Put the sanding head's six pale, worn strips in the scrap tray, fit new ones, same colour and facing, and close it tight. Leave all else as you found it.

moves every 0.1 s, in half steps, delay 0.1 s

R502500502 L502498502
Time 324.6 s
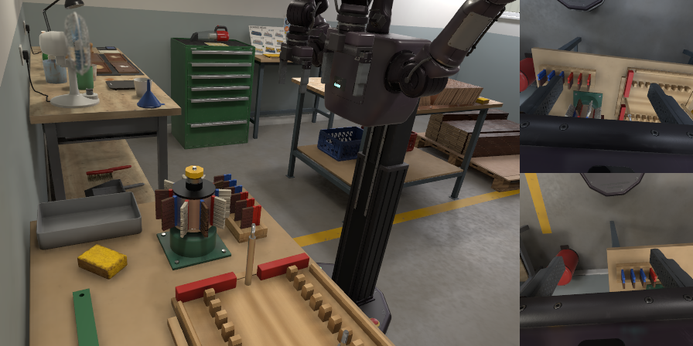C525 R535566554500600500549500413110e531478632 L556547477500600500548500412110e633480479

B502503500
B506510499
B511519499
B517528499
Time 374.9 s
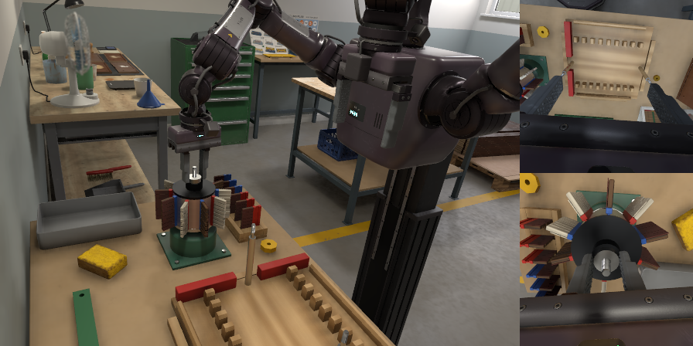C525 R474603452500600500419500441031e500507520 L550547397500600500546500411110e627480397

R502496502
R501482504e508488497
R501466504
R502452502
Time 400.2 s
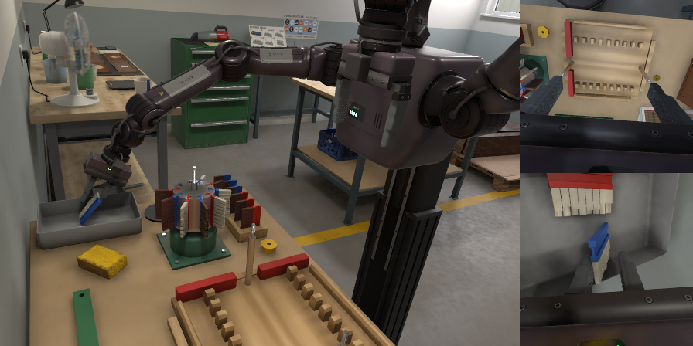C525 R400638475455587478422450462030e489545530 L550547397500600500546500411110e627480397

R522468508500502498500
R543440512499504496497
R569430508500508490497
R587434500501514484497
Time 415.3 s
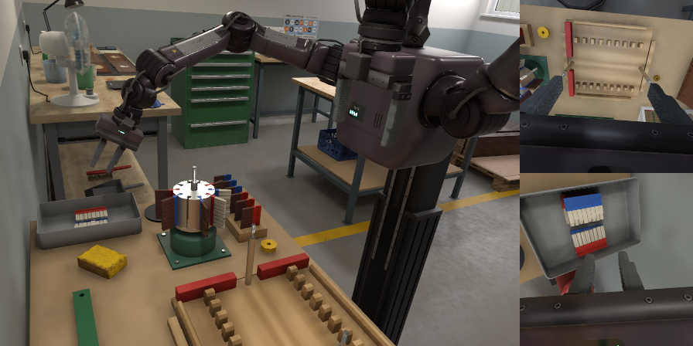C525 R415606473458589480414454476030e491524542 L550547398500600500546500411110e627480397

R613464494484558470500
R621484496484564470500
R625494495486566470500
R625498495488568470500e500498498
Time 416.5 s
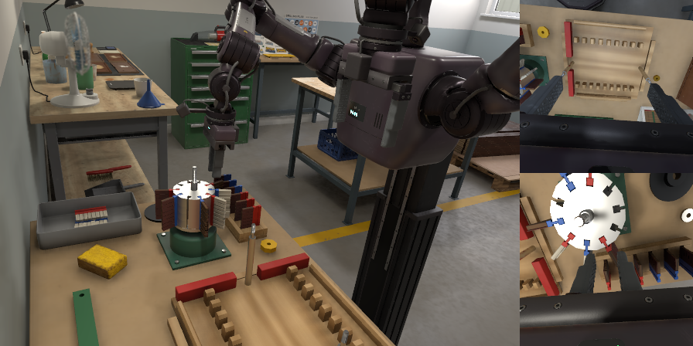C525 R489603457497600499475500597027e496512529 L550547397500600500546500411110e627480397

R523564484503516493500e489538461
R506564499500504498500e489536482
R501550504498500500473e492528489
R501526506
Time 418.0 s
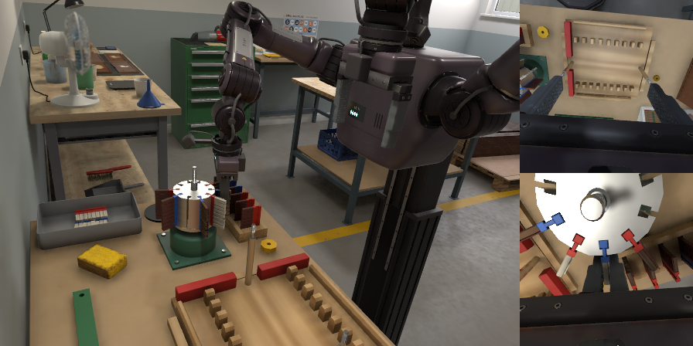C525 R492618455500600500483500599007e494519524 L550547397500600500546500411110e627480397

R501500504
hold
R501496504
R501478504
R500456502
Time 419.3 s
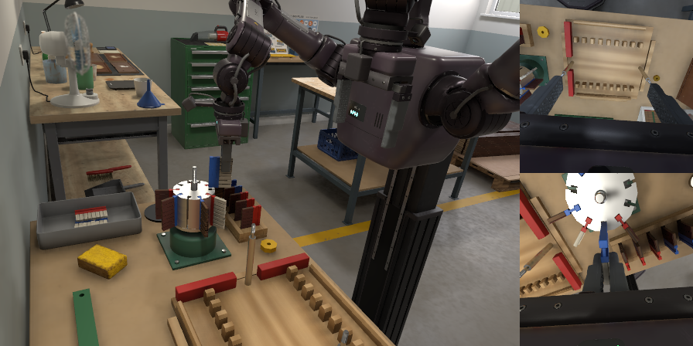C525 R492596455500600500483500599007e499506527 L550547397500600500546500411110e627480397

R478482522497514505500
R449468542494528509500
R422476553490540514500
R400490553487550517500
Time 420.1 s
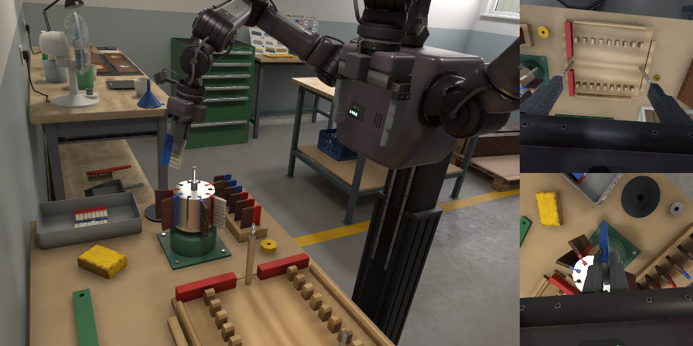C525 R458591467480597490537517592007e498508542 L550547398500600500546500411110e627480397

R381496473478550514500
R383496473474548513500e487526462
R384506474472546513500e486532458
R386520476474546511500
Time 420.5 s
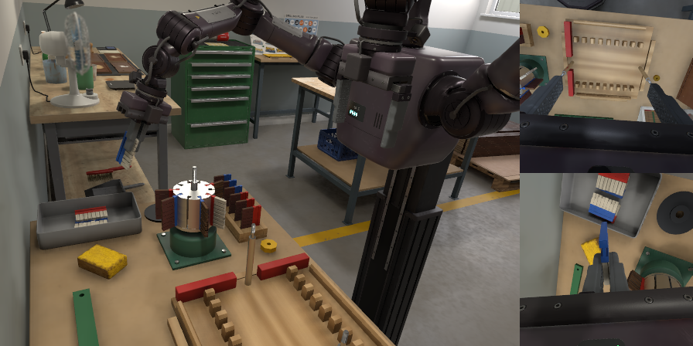C525 R431591461467593483565536567007e495514536 L550547397500600500546500411110e627480397

R402548477475538509500
R423574479479530508500
R455598486487518506500
R480610491492508503500
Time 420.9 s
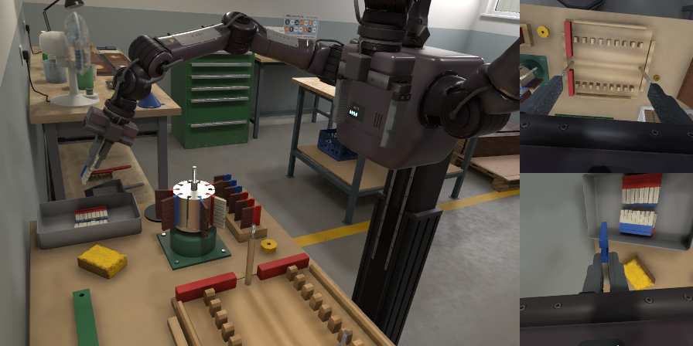C525 R410608457456587479578549539007e490530526 L549547397500600500546500411110e627480397

R497612496
R504606497498500502500e499560474
R506584499
R508556497500498500523
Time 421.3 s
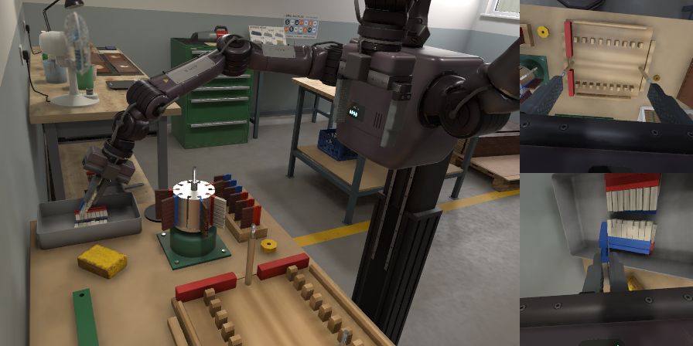C525 R409629457455587479578550537007e490540523 L550547398500600500546500411110e627480397

R506528499
hold
hold
hold
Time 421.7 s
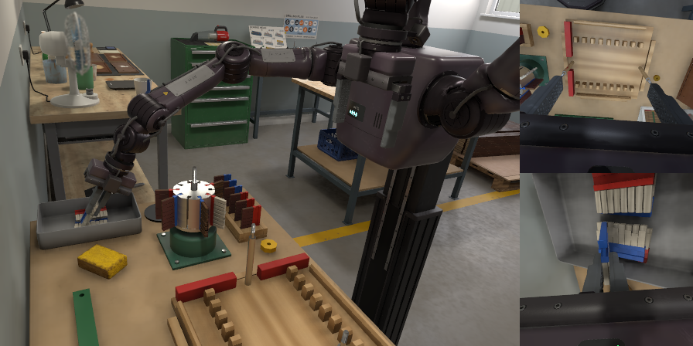C525 R409634456455587479578550538009e490545521 L550547397500600500546500411110e627480397

hold
hold
hold
hold
hold
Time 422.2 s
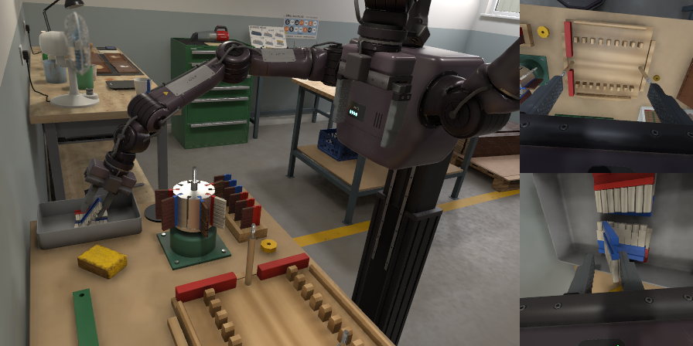C525 R409634456455587478578550538030e490545521 L550547397500600500546500411110e627480397

hold
hold
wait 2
R518460507
R531420515
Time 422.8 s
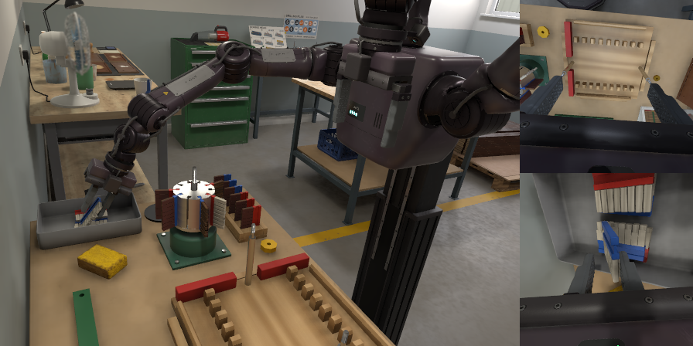C525 R410633456455587479578549538030e490545521 L550547397500600500546500411110e627480397

R529396513
R529390503502498498500e505440515
R550400485509490494500e511438494
R576422470515484491497e512446477
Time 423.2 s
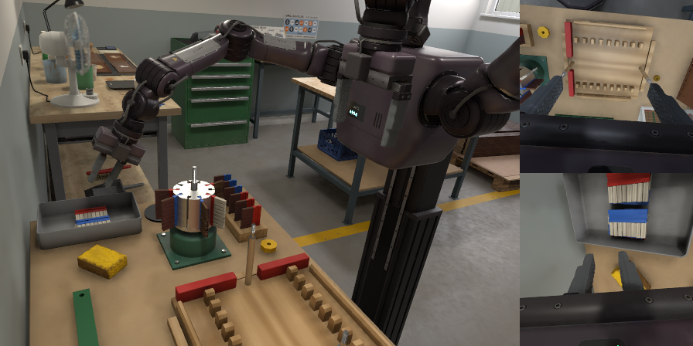C525 R419608457457588479577548542030e490528530 L550547398500600500546500411110e627480397

R598452458518478487500e514460465
R611476453519476484500e514472453
R617492452519474484500e515480447
R617496452519472484500
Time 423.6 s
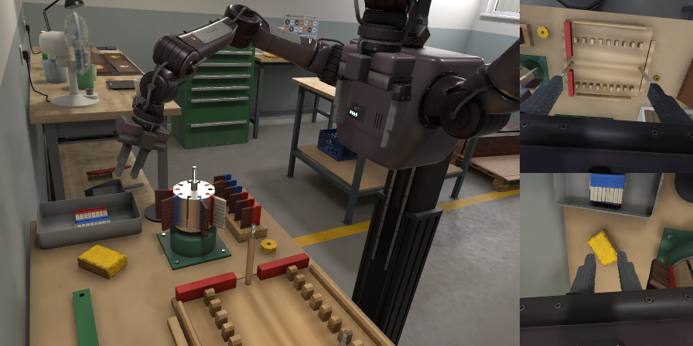C525 R438602448468593484574535558027e493521525 L550547397500600500546500411110e627480397

R618500456519472482500
R619498460517472481500
R622498476515470481500
R622500498515470481500e518474476
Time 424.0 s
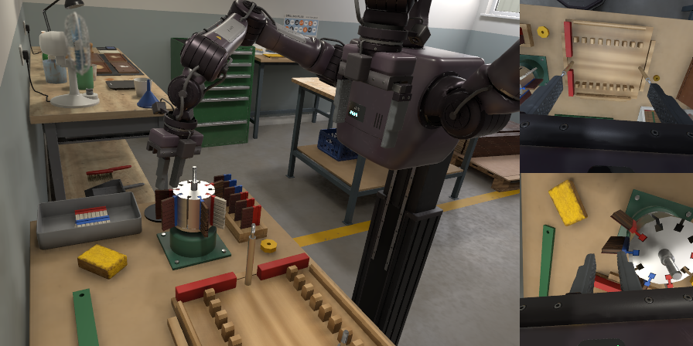C525 R468602437485599493560515579027e497518513 L550547397500600500546500411110e627480397

R619504527513470479500e512470500
R608510545511474480500e501482518
R570538538506484487500e494506509
R528566519503492493500e491528494
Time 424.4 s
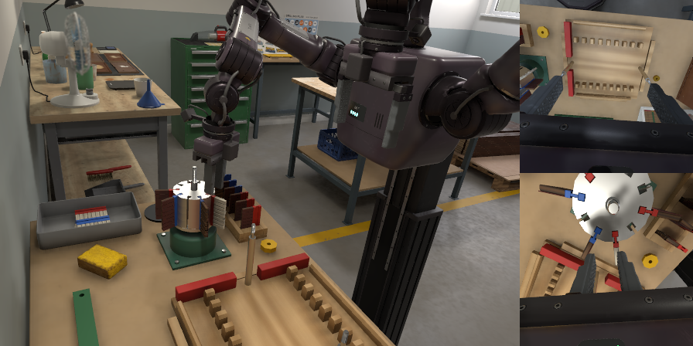C525 R489604443498600499546502589027e498513515 L550547397500600500546500411110e627480397

R507570507e490536488
R502552502500500498473e492530489
R500528502
R503506504
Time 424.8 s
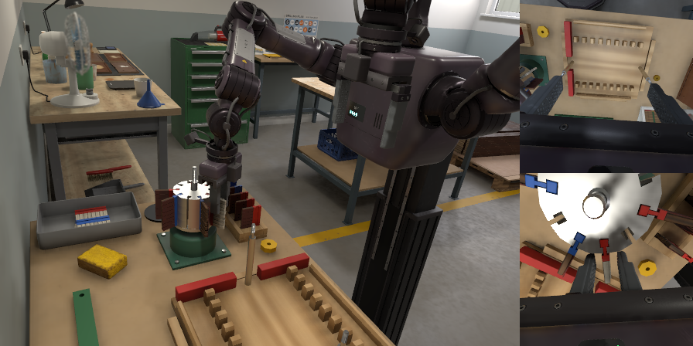C525 R490618444501600500544500590027e496519513 L549548397500600500546500411110e627480397

hold
hold
hold
hold
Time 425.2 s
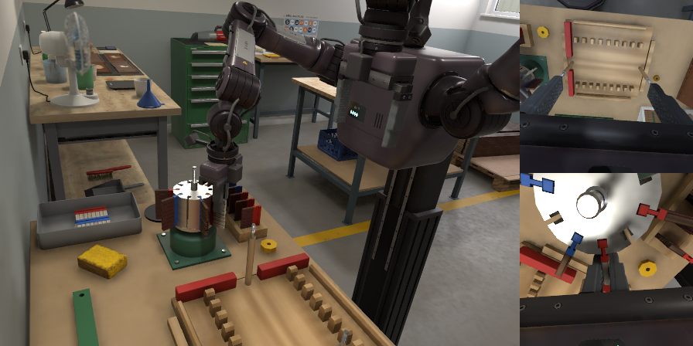C525 R491617444500600500544500590007e496519513 L550547397500600500546500411110e627480397

R500500502
hold
hold
R500478502
R500454502
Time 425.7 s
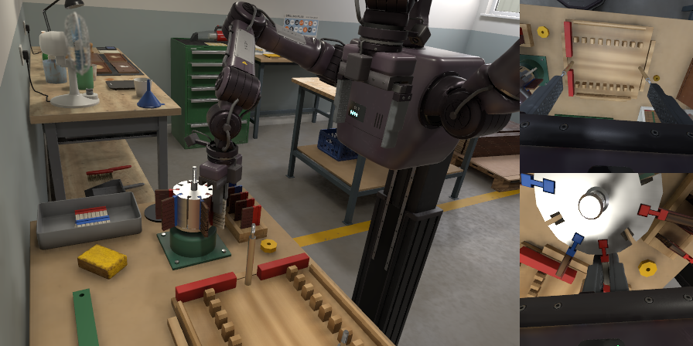C525 R490616444500600500544500590007e496519514 L550547397500600500546500411110e627480397

R501434504
R501422504
R501424504e519456503
R501440504e526450497
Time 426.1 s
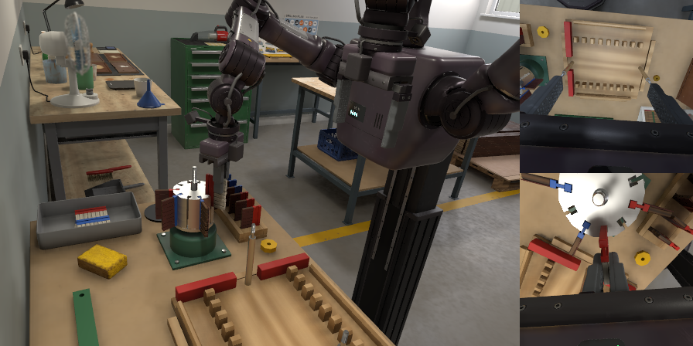C525 R490600444500600500544500590007e499510516 L550547397500600500546500411110e627480397

R501466504
hold
hold
hold
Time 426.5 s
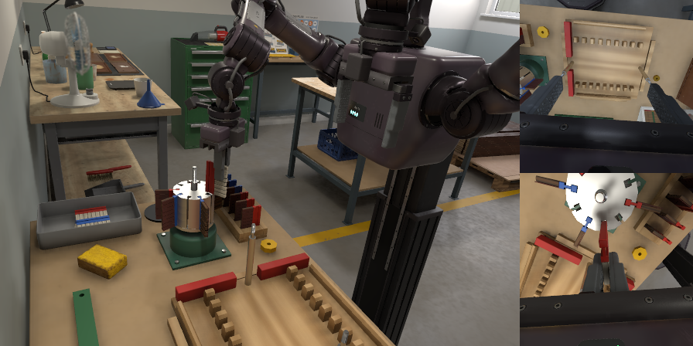C525 R490596444500600500544500590007e501506516 L550547397500600500546500411110e627480397

hold
hold
R476480490499506504500
R443466478496512509500
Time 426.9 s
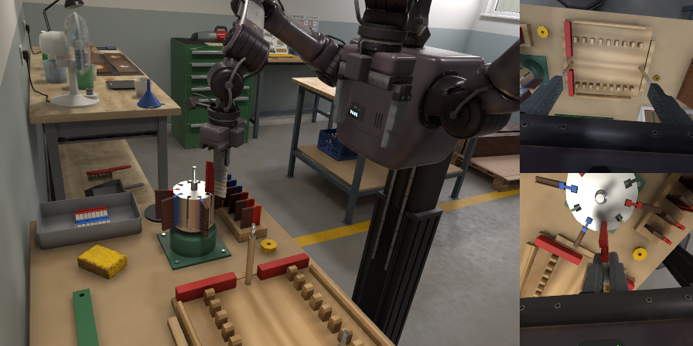C525 R488595443499600499546501589007e502506515 L550547397500600500546500411110e627480397

R412476473492518514500
R392490479491522516500
R384496499489524516500e495514493
R384496521487526517500e488512512
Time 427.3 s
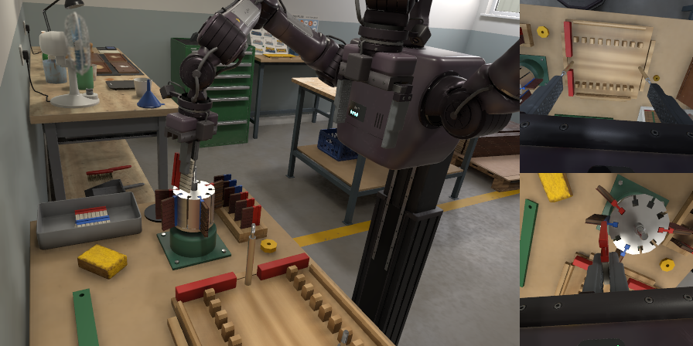C525 R466591439488599494559512580007e502507512 L550547397500600500546500411110e627480397

R388496543485526517500e481514532
R395498558487524517500
R397498561487522517500
R397496559484522515500
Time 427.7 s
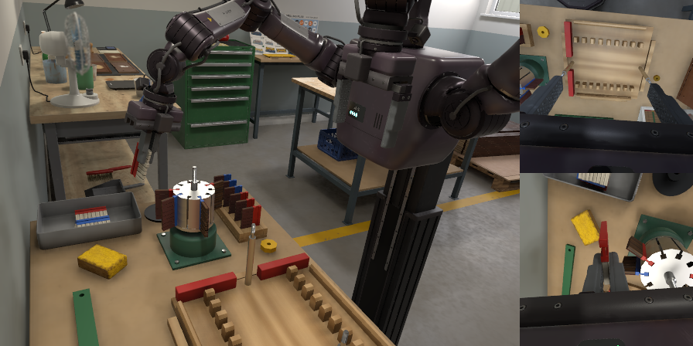C525 R444591448476596489569525568007e499509519 L550547397500600500546500411110e627480397

R397498559484522513500e477532543
R397500559484522513500
R401510559484520513500
R405522556484520513500
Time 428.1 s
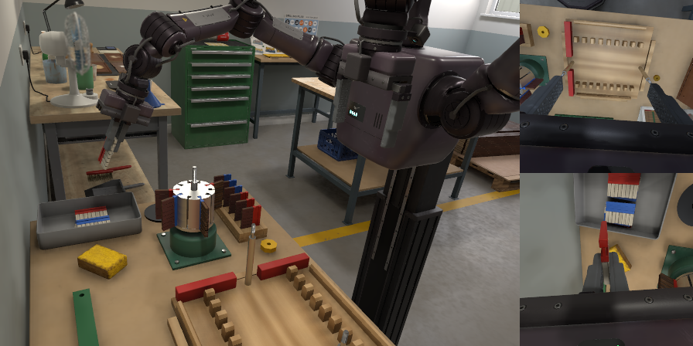C525 R418592462463591481576541550007e494517531 L550547397500600500546500411110e627480397

R420550549486518511500
R440578537489512508500
R463598521493508505500
R485608509
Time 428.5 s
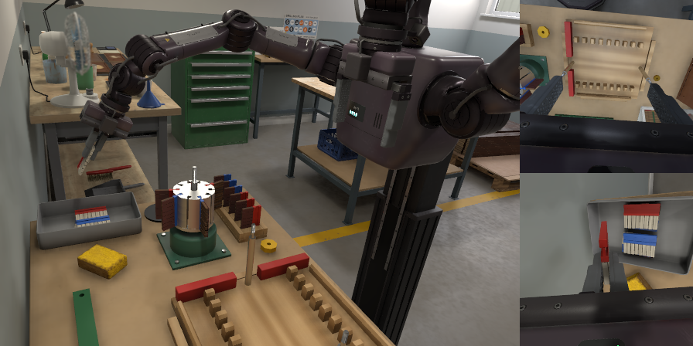C525 R404605471456587479578549539007e491525534 L550547398500600500546500411110e627480397

R500610500
R506602497500500502500
R506580499
R504554501498500500523
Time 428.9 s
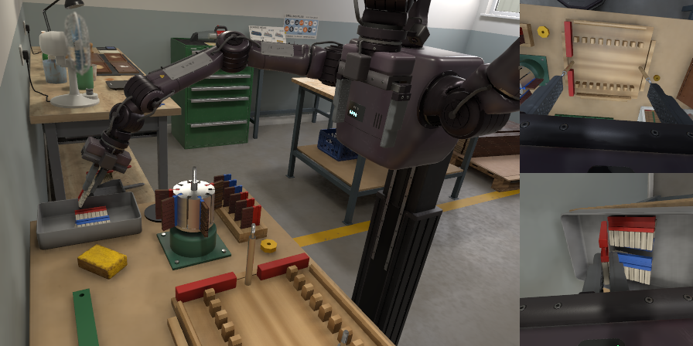C525 R402629471455587479578550537007e489539531 L550547397500600500546500411110e627480397

R504526501
hold
hold
hold
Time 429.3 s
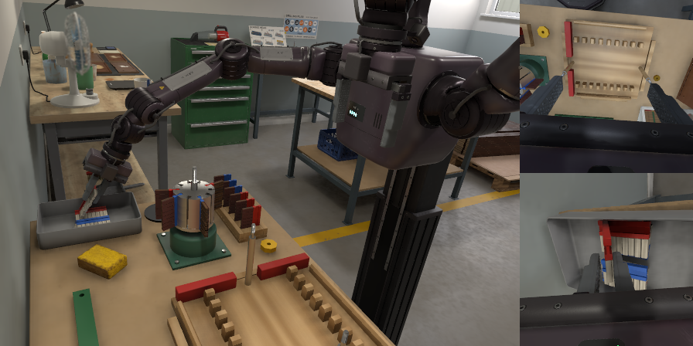C525 R402634471455587478578550537022e489544530 L550547398500600500546500411110e627480397

R504498499
hold
hold
hold
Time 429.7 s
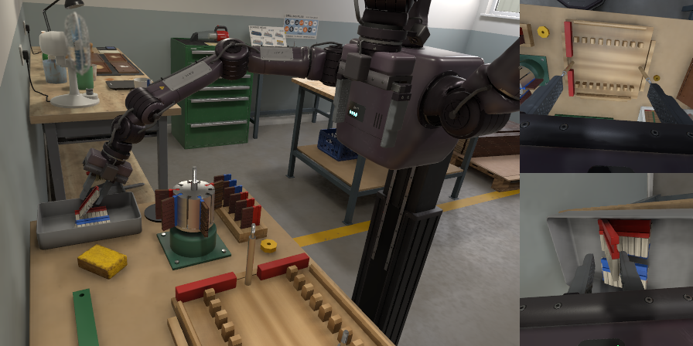C525 R402634471455587478578550537030e489544530 L550547397500600500546500411110e627480397

R527468513500504498500
R554442527497510494497
R579446541491526485497
R599466553487544476497
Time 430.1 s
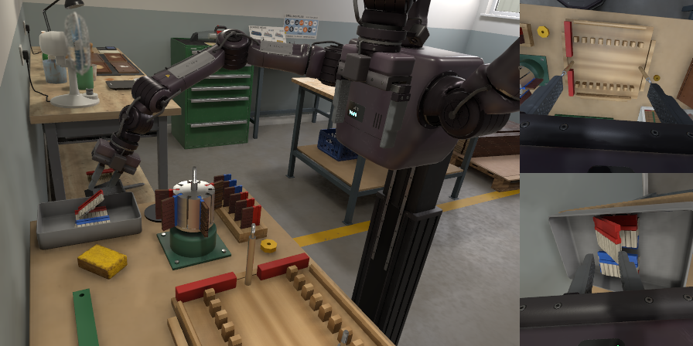C525 R410626475457588479582548531030e489538538 L550547397500600500546500411110e627480397

R608478556486554470500
R610484555488556468500e516490564
R610486555490558469500e516492556
R612486557493560471500e518498554
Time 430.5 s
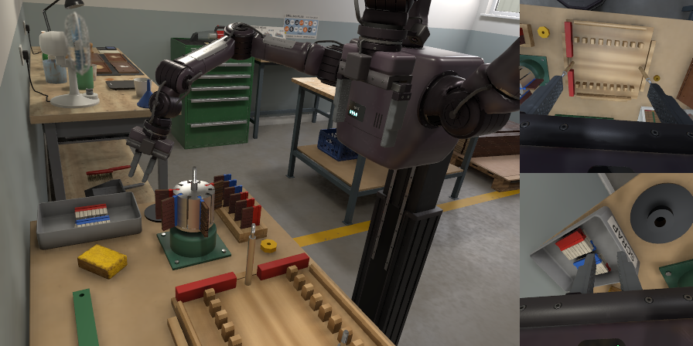C525 R433622487469594485595530490027e492535556 L550547398500600500546500411110e627480397

R612486559495562472500e519500549
R612484557497562472500e521502547
R612486557499562474500e523500547
R612486557502562475500e524488540
